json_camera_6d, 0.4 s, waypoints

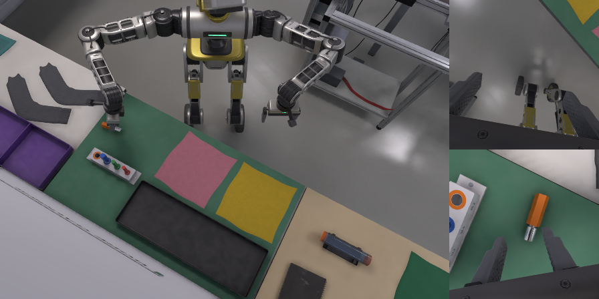R -481 -116 1404, -32 39 86, -18 -92 35, 49. L 217 -123 1334, -4 37 93, -100 0 -5, 110. Base. Camera 1382, 4 -37 -93
{"right": {"position": [-0.481, -0.116, 1.404], "rotation": [-0.931, 0.042, -0.363, -0.179, -0.919, 0.352], "gripper": 0.049}, "left": {"position": [0.217, -0.123, 1.334], "rotation": [0.021, 0.931, -0.365, -0.999, 0.005, -0.046], "gripper": 0.110}, "base": [0.000, 0.000, 0.000]}

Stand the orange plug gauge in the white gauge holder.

{"right": {"position": [-0.506, -0.146, 1.418], "rotation": [-0.997, -0.040, 0.060, 0.059, -0.930, 0.363], "gripper": 0.049}, "left": {"position": [0.217, -0.123, 1.334], "rotation": [0.021, 0.931, -0.365, -0.999, 0.005, -0.045], "gripper": 0.110}, "base": [0.000, 0.000, 0.000]}
